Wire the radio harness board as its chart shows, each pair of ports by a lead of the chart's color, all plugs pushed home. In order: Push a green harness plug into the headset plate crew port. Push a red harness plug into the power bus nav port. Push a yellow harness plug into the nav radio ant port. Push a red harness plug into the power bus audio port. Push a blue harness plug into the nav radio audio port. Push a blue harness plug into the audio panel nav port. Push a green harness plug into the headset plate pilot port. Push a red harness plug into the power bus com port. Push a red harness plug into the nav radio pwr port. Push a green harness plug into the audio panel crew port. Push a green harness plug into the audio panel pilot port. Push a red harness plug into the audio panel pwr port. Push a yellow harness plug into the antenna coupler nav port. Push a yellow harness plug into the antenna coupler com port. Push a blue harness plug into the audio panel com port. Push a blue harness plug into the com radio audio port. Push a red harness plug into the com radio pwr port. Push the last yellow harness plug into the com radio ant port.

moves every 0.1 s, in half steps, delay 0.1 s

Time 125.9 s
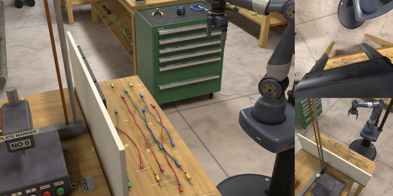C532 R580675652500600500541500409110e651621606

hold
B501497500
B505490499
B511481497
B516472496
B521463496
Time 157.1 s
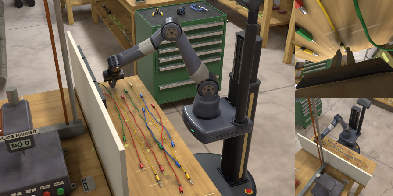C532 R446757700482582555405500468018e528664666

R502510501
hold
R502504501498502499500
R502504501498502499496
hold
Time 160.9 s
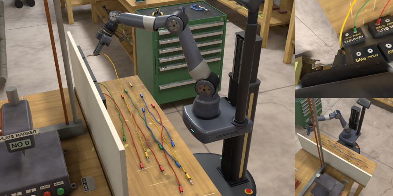C532 R426713702446582482531499405011e535662682

hold
hold
R502500499
hold
hold
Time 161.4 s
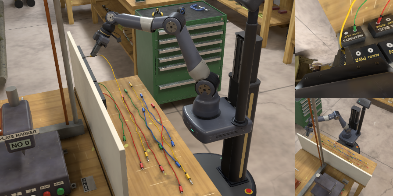C532 R422713701446582480534500406011e533663682

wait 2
R492498498
R485500496502500499500
R483502493
R483498493
R479498492
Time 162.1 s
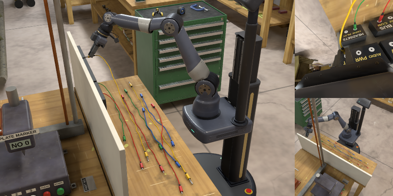C532 R419714700447582481534500406011e531664682

R477498492
R477498492
R475500491499500502500
R477500492
R475500491
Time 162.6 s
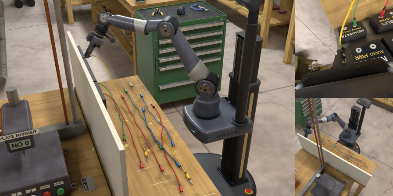C532 R414714698447583480535500406011e525668683

R483500493
hold
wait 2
R498498499
R504498501
R506498502
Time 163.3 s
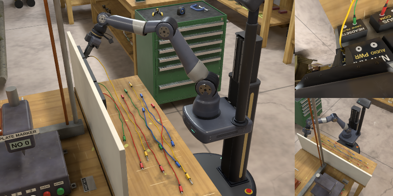C532 R412714697447583480535500406011e524669683

hold
hold
R506498502500500500514
R506498502500500500507
hold
hold
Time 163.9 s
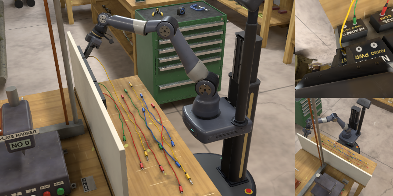C532 R413714698446582480534500406018e525668682

R510496503500502500500
R525486509500506500500
R549476517500510500500
R572470526500516500500
R588472534500522500500
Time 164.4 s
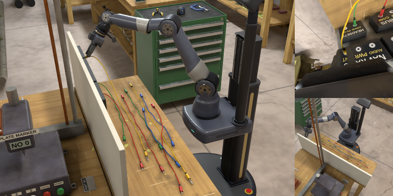C532 R418711700446582483530500405018e530665682

R598476537500524500500
R604482538500528500500
R603488534501532498500
R601498523501534498500
R595512509501536498500
